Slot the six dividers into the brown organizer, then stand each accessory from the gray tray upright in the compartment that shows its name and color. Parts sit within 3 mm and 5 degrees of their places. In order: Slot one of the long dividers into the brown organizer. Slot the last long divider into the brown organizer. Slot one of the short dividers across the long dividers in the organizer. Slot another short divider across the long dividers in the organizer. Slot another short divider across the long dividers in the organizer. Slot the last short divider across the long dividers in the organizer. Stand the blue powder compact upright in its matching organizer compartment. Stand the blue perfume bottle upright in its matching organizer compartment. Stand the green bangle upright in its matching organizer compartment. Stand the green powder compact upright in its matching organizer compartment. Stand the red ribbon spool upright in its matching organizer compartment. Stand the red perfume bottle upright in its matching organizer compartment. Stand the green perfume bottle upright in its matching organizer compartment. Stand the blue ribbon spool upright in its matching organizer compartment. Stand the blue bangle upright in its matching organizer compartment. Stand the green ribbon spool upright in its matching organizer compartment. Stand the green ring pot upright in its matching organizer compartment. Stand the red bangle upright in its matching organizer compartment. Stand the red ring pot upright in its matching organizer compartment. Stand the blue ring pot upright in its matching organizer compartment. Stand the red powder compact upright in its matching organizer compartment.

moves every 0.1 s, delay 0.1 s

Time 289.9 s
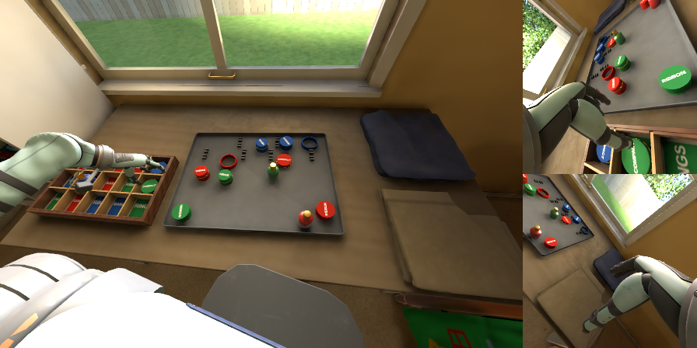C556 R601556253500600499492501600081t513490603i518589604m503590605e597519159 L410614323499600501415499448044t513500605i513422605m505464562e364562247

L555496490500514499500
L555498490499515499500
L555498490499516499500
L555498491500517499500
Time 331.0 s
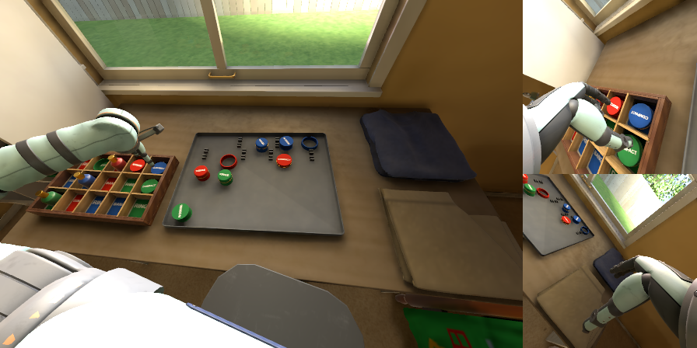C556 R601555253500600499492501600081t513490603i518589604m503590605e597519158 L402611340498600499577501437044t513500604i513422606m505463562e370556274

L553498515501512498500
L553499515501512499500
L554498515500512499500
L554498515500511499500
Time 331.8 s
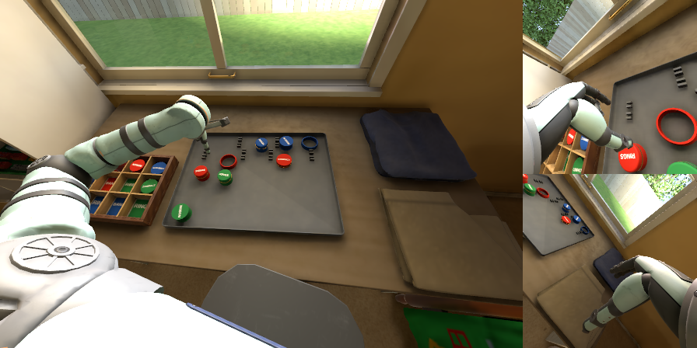C556 R601555253500600499492501600081t513490603i518589604m503590605e597519158 L448610354499600500553500415044t513500604i513422606m505463562e396578303

L551498513501507499500
L551499513501507499500
L551499514501506499500
L551499514500506499500
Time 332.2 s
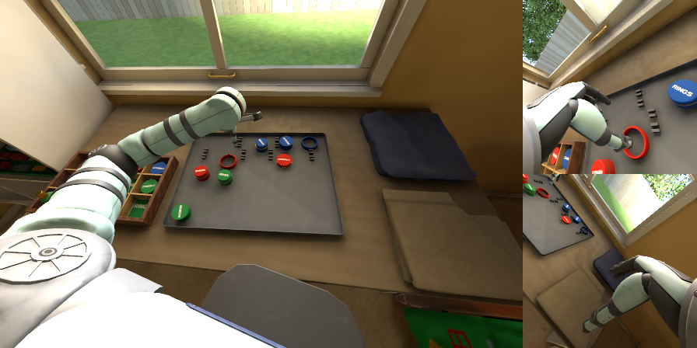C556 R601555253500600499492501600081t513490603i518589604m503590605e597519158 L468610360499600500544500410044t513500604i513422606m505463562e410581311

L551500514500505499500
L551501514501504499500
L550504514501504499500
L549508513501504499500
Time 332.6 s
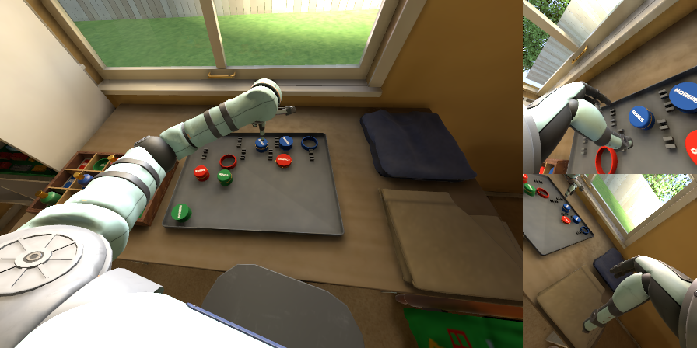C556 R601555253500600499492501600081t513490603i518589604m503590605e596519158 L493611367499600499537500407044t513500604i513422606m505463562e437582317

L544515512501503499500
L537520511501502499500
L524523508
L511524504
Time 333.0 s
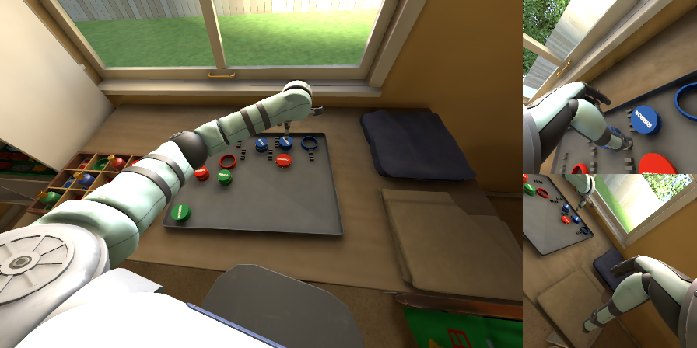C556 R601555253500600499492500600081t513490603i518589604m503590605e596519158 L512618372499600500533500406044t513500604i513422606m505463562e453581317

L503515501
L499504500
hold
hold
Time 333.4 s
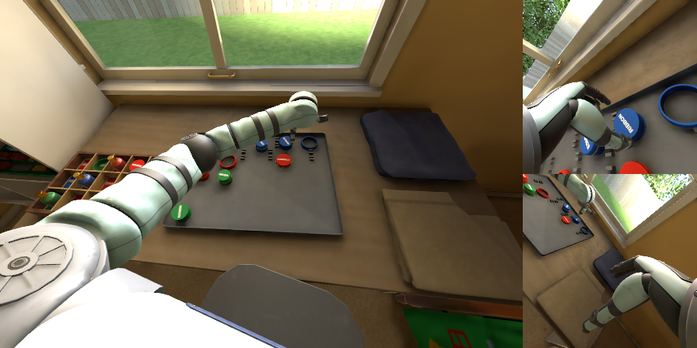C556 R601555253500600499492500600081t513490603i518589604m503590605e596519158 L514624373500600500533500406044t513500604i513422606m505463562e455582316

hold
hold
L498499499
L497500499
hold
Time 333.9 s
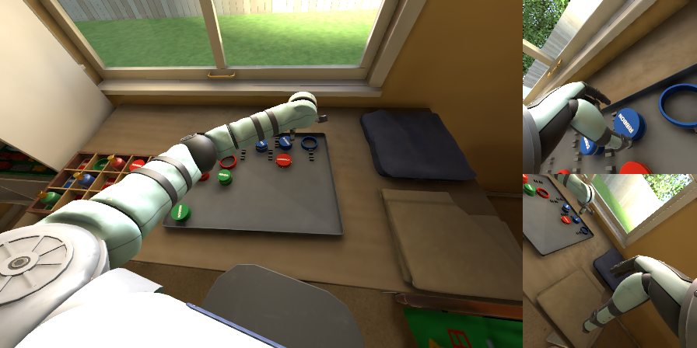C556 R601555253500600500492500600081t513490603i518589604m503590605e596519158 L514624373500600500533500406044t513500604i513422606m505463562e454582316

hold
hold
L498506500
L498514501
L499516500
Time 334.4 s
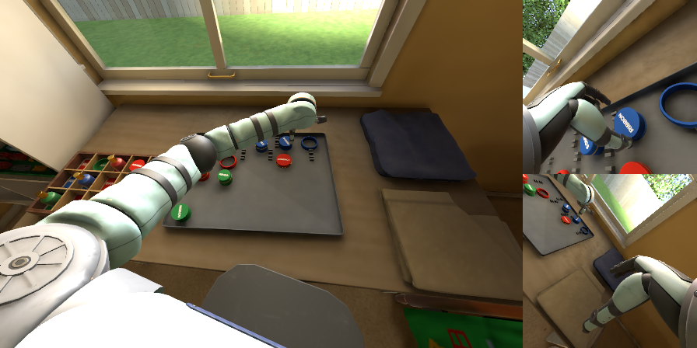C556 R601555253500600500492500600081t513490603i518589604m503590605e596519158 L513627374500600500533500406044t513500604i513422606m505463562e454583316

L499515499
L499512499
L499508499
L498505499
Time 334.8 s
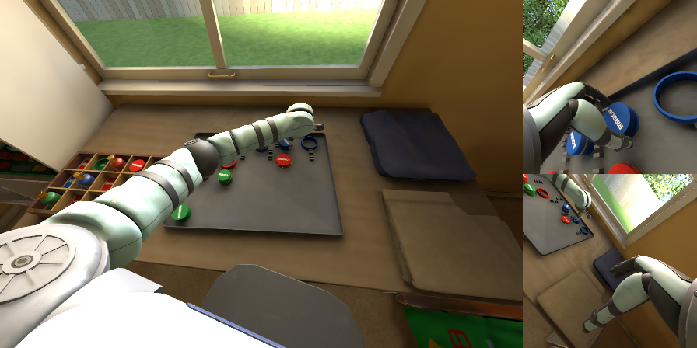C556 R601555253500600500492500600081t513490603i518589604m503590605e596519158 L513633374500600500533500406044t513500604i513422606m505463562e455585315

L499502499
hold
hold
Lt500496501i500502500
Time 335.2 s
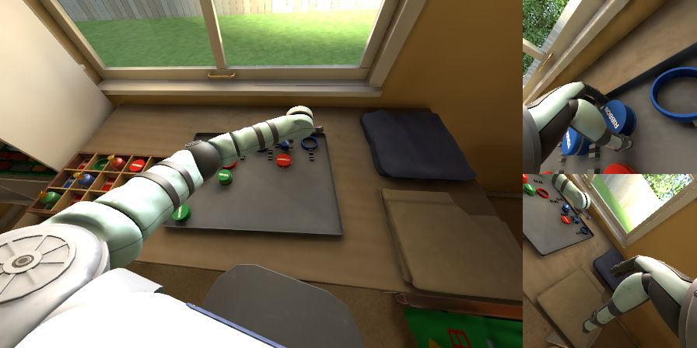C556 R601555253500600500492500600081t513490603i518589604m503590605e596519158 L513635374500600500533500406044t513500604i513422606m505463562e455585314

Lt500494501i500504500
Lt500495500
Li500504500
Lt500498500i500504500
Lt500497500i500504500
Lt500497500i500504500
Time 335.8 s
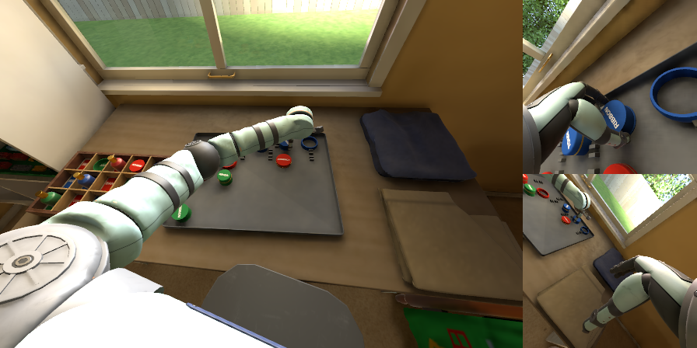C556 R601555253500600500492500600081t513490603i518589604m503590605e596519158 L513635374500600500533500406033t513493605i513429606m505463562e455585314

Lt500497500i500504500
Lt500497500i500504500
Lt500501500i500499500
Lt500496500i500503500
Lt500492499i500508499m500500498
Lt501489499i501511499m500500497
L498497500
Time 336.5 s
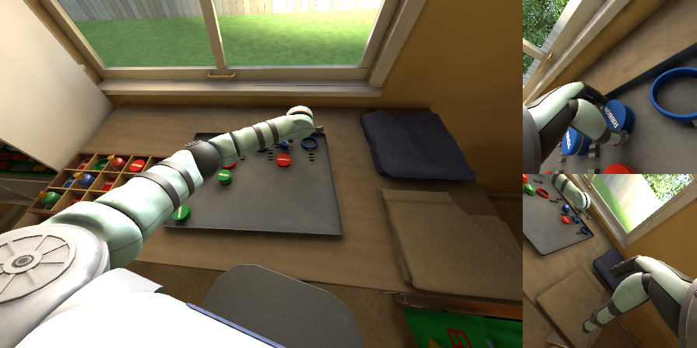C556 R601555253500600500492500600081t513490603i518589604m503590605e596519158 L513635374500600500533500406029t513490604i513432605m505463561e455585314

L498492500t500488499i501512499m500500497
L499481499
L498470499m500500497e497489506
L495459500t501488499e494485509
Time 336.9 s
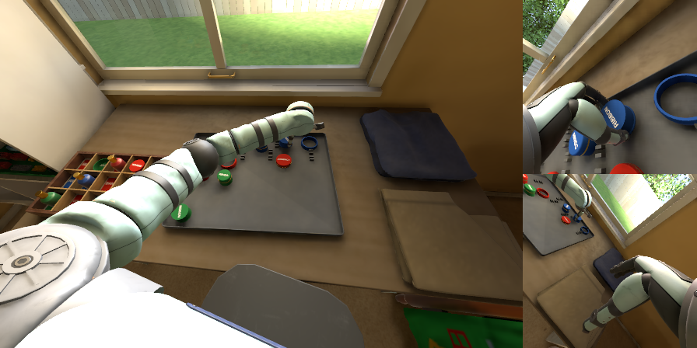C556 R601555253500600499492500600081t513490603i518589604m503590605e596519157 L513627374500600500533500406029t512490605i513433606m505463557e454583316

L489453502e491484509
L473460506500499500500m500500498
L459469509500498500500
L450480510499498500500
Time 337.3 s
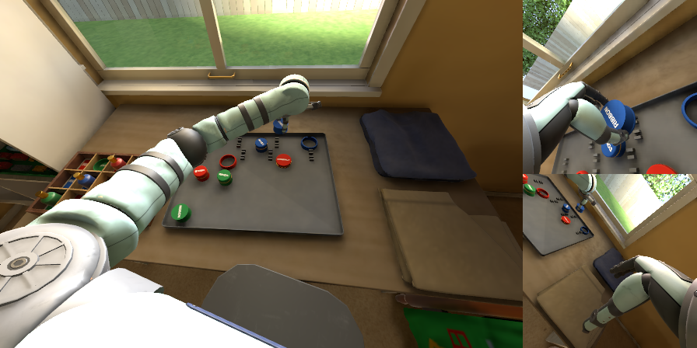C556 R601555253500600500492500600081t513490603i518589604m503590605e596519158 L503611376500600501535500406029t513490605i513433606m505463555e444578319

L447488509499498501500m500499498
L446493508500498501500
L445496507500497500500
L445497506500497500500e458495493
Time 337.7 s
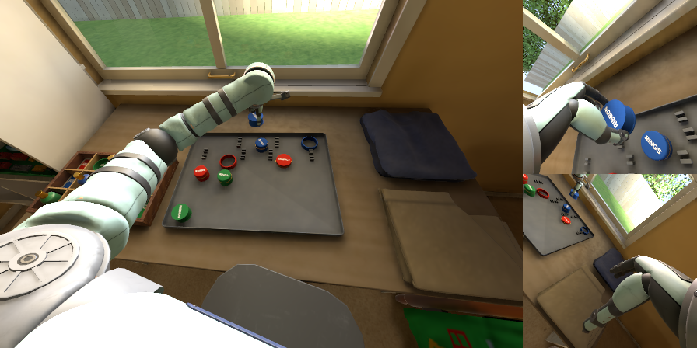C556 R601555253500600500492500600081t513490603i518589604m503590605e596519157 L483608379500600500537500407030t513490605i513433606m505462553e431578318

L445498504500497500500
L445499502
L445499501500497500500
L445498500500497501500
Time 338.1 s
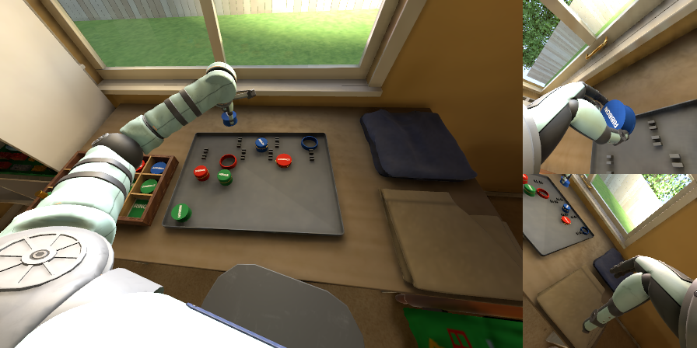C556 R601555253500600500492500600081t513490603i518589604m503590605e596519157 L456607381501600500541500409030t513490605i513433606m505462553e408575312

L446498498500497501500
L446499497500497500500
L446499496500497500500
L445498494499497500500
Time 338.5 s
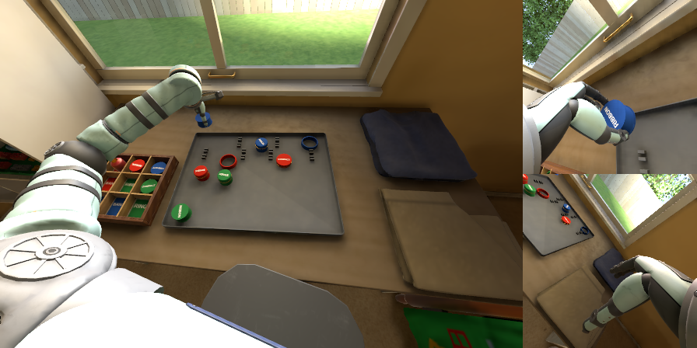C556 R601555253500600500492500600081t513490603i518589604m503590605e597519158 L432608380500600500545500411030t513490605i513433606m505462553e393571303

L446498492499497501500
L446498491500497501500
L446498490500497500500
L447498488500496500500
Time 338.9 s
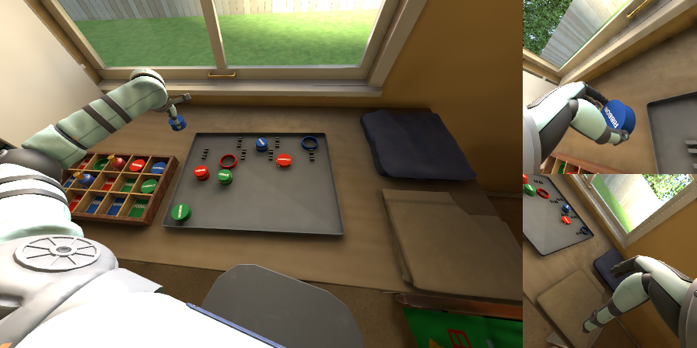C556 R601555253500600500492500600081t513490603i518589604m503590605e597519158 L408607377500600500549500413030t513490605i513433606m505462553e381564292

L447498487
L447499486500497501500
L448499484500496500500
L448498483500497500500
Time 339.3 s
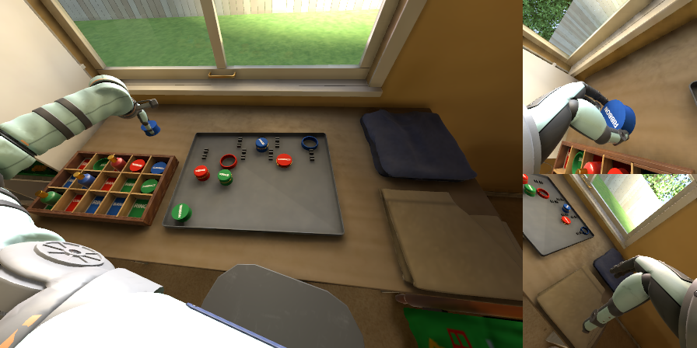C556 R601555253500600499492500600081t513490603i518589604m503590605e597519158 L385608371500600500553500415030t513490605i513433606m505462553e373553280

L449498482500497501500
L449498480500497501500
L450498478500497500500e498472484
L452499477500497500500
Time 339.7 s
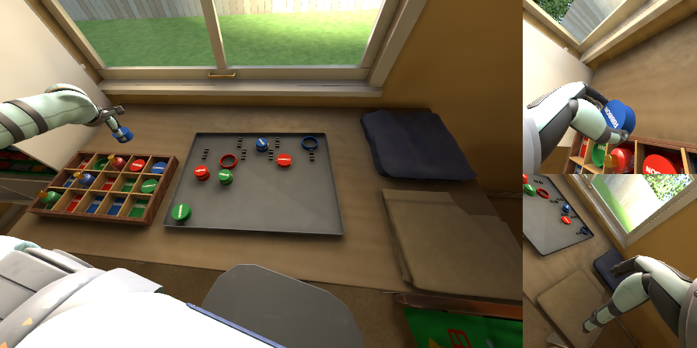C556 R601555253500600499492501600081t513490603i518589604m503590605e597519158 L363607363500600500556500417030t513490605i513433606m505462553e371540273

L451499476500497501500
L449499474500497501500
L451499472
L453499472500497500500
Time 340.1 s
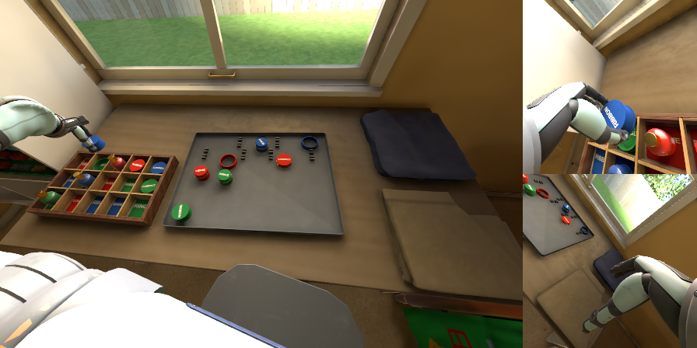C556 R601555253500600499492501600081t513490603i518589604m503590605e597519158 L341607352500600500559500419030t513490605i513433606m505462553e366547261

L454500471
L455502470500498501500
L456504470500497501500
L463512474
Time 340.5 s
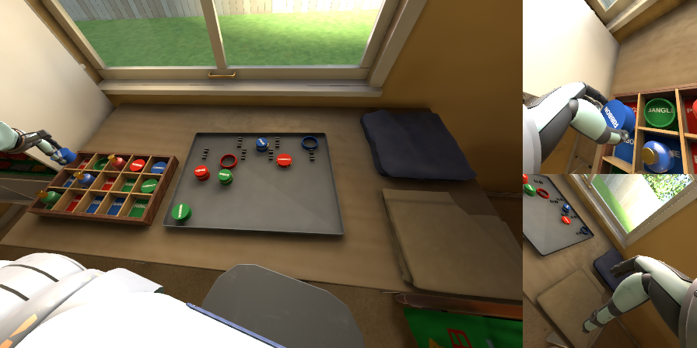C556 R601555253500600499492501600081t513490603i518589604m503590605e597519158 L323609341500600500562500421030t513490605i513433606m505462553e365552255

L473520479
L486525488
L496525496
L501514499
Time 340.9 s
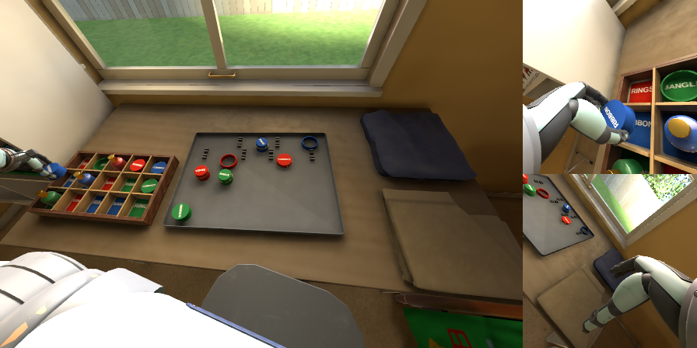C556 R601555253500600500492500600081t513490603i518589604m503590605e597519158 L313620334500600500563500422030t513490605i513433606m505462553e365562254

L502503500
L501498499
hold
L501498499
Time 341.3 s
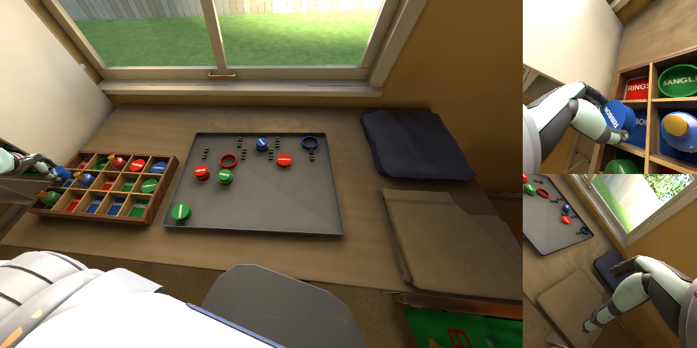C556 R601555253500600499492501600081t513490603i518589604m503590605e597519158 L313621334500600500563500422030t513490605i513433606m505462553e365563254

L501503499
L501508499
L501511499
L501512500
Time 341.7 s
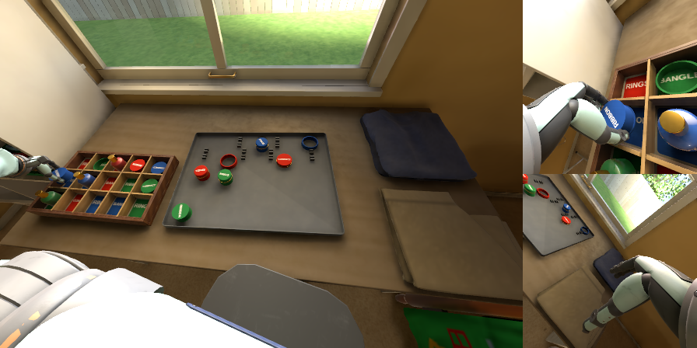C556 R601555253500600499492501600081t513490603i518589604m503590605e597519158 L314625334500600500563500422030t513490605i513433606m505462553e365565254

L501513499
L500512499
L500509499
L501505499
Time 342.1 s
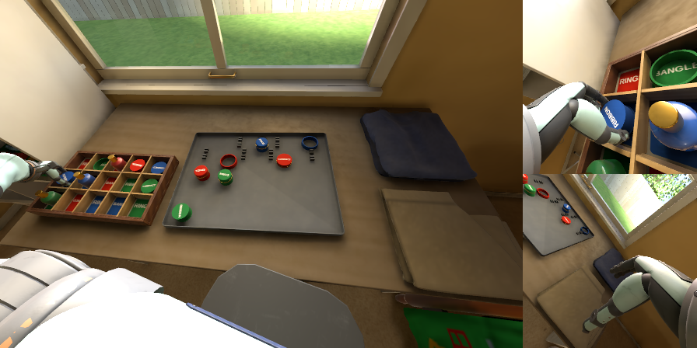C556 R601555253500600499492501600081t513490603i518589604m503590605e597519158 L314631334500600500563500422030t513490605i513433606m505462553e366569256

L501503499
Lt501491499i501509499
Lt500497500i500503500
Lt500501500i500499500
Lt500501500i500499500
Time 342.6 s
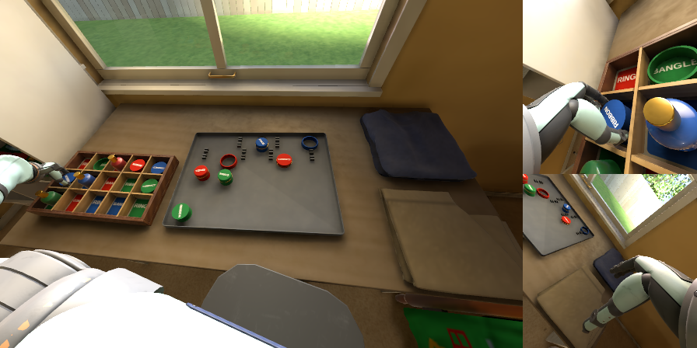C556 R601555253500600499492501600081t513490603i518589604m503590605e597519158 L314632334500600500563500422033t513492605i513430606m505462553e367570256

Lt500502500i500498500
Lt500502500i500498500
Lt500506500i500494500m500500501
Lt500505500i500494500m500501505
Lm500500505
Lm500500505
Lm500500505
